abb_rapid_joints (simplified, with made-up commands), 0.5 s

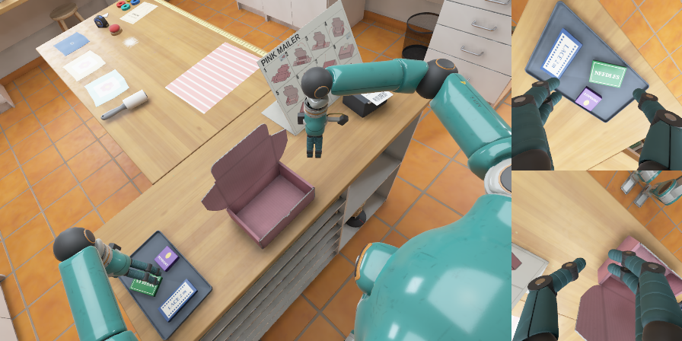R joints 88 59 -52 101 90 -102 -70, 493 -177 988, 2 3 -100, -64 77 2, 32, tips 0 -25 145, 12 25 147, -12 24 147. L joints 83 66 -50 60 82 -100 -128, 582 430 958, -2 0 -100, 75 66 -1, 107, tips 0 63 145, 12 -61 147, -12 -61 147. Torso joints 452. Base. Camera 126 224 1697, 51 -26 -82, -66 -73 -18
T_ROB_R: MoveAbsJ [87.7,58.7,-51.8,100.7,90.1,-101.5,-69.6], v10, fine, tool0;
T_ROB_R: g_MoveTo 31.8;
T_ROB_R: Set_thumb [0.0,-24.7,145.3];
T_ROB_R: Set_index [11.5,24.6,146.9];
T_ROB_R: Set_middle [-11.5,23.8,146.7];
T_ROB_L: MoveAbsJ [82.8,65.8,-49.7,59.9,82.1,-99.9,-127.9], v10, fine, tool0;
T_ROB_L: g_MoveTo 106.6;
T_ROB_L: Set_thumb [0.0,62.9,145.5];
T_ROB_L: Set_index [11.5,-60.8,146.8];
T_ROB_L: Set_middle [-11.5,-60.6,146.9];
Set_torso [452.0];
Set_base [0.0,0.0,0.0];

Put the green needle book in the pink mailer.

T_ROB_R: MoveAbsJ [89.4,59.0,-51.7,97.3,88.9,-103.1,-93.1], v60, fine, tool0;
T_ROB_R: g_MoveTo 32.1;
T_ROB_R: Set_thumb [0.0,-24.8,145.3];
T_ROB_R: Set_index [11.5,25.0,147.0];
T_ROB_R: Set_middle [-11.5,24.2,146.8];
T_ROB_L: MoveAbsJ [81.1,61.1,-51.1,51.0,79.4,-94.5,-142.1], v150, fine, tool0;
T_ROB_L: g_MoveTo 106.9;
T_ROB_L: Set_thumb [0.0,62.6,145.4];
T_ROB_L: Set_index [11.5,-61.2,146.7];
T_ROB_L: Set_middle [-11.5,-61.0,146.8];
Set_base [-0.1,0.0,0.0];
